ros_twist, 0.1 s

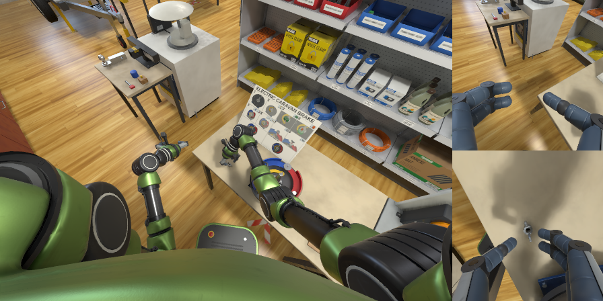R 510 40 860, 1 0 -100, 66 -75 1, 34, tips 0 -26 145, 12 25 147, -12 25 147. L 493 320 1026, 72 26 -64, 35 -94 0, 44, tips 0 31 129, 12 -30 131, -12 -30 131. Base. Camera 99 9 1708, 49 6 -87, 12 -99 0

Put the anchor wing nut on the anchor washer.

right_twist: {linear: {x: 0.002, y: -0.003, z: -0.058}, angular: {x: 0.00, y: 0.00, z: 0.00}}
right_gripper: {position: 0.033}
right_thumb: {thumb_x: 0.000, thumb_y: 0.000, thumb_z: 0.000}
right_index: {index_x: 0.000, index_y: 0.000, index_z: 0.000}
right_middle: {middle_x: 0.000, middle_y: 0.000, middle_z: 0.000}
left_twist: {linear: {x: 0.000, y: 0.000, z: 0.000}, angular: {x: 0.00, y: 0.00, z: 0.00}}
left_gripper: {position: 0.043}
left_thumb: {thumb_x: 0.000, thumb_y: 0.000, thumb_z: 0.000}
left_index: {index_x: 0.000, index_y: 0.000, index_z: 0.000}
left_middle: {middle_x: 0.000, middle_y: 0.000, middle_z: 0.000}
cmd_vel: {linear: {x: 0.000, y: 0.000}, angular: {z: 0.00}}
